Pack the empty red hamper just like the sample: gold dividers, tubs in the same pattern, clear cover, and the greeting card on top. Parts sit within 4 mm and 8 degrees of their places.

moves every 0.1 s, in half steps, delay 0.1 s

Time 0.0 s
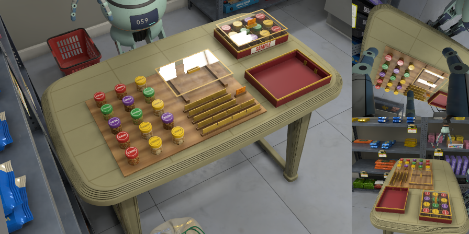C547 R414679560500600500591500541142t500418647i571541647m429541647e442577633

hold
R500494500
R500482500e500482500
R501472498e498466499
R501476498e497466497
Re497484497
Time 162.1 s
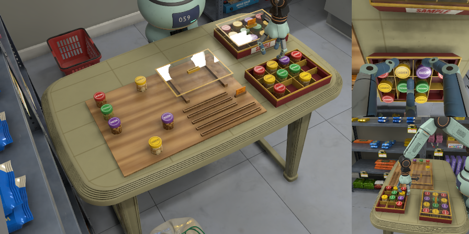C547 R587737561499600501600501496057t500464647i531518646m469518646e545609598

R398500481
R399500483500500500500
R397500483
R399500483
R398500481
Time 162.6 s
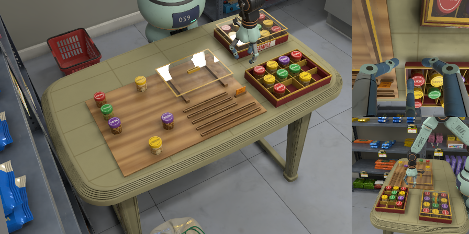C547 R555737555499600500600501496057t500464647i531518646m469518646e528601592

R398500481
R399500483
R394500482
R398498481
R398500481
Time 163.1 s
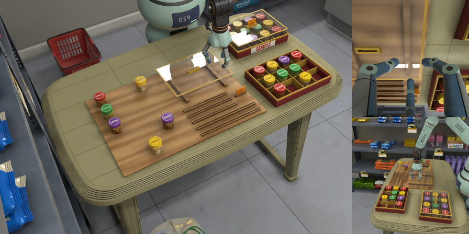C547 R526737550499600501600501496057t500464647i531518646m469518646e513598588

R396500481498500500500
R399500483
R397500483
R399500483
R398500481
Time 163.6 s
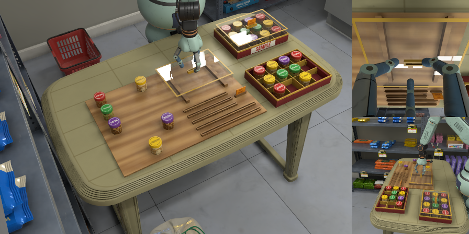C547 R498737545500600500600500496057t500464647i531518646m469518646e498598585

R398500481500500500500
R398500481
R399500483
R402500482
R412502485
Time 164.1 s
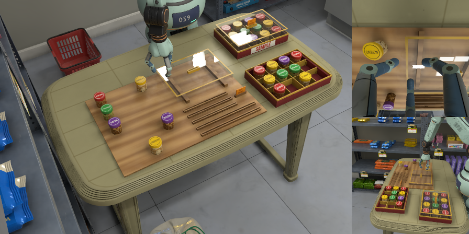C547 R469737539500600500600500497057t500464647i531518646m469518646e482601583

R422500487
R437500489
R454500491
R469500493
R485500498
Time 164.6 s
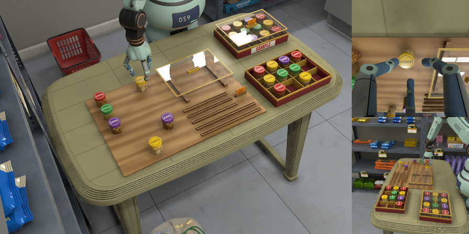C547 R452737537500600500600500497057t500464647i531518646m469518646e474603582

hold
hold
hold
hold
R500520500
R498538499t500501500
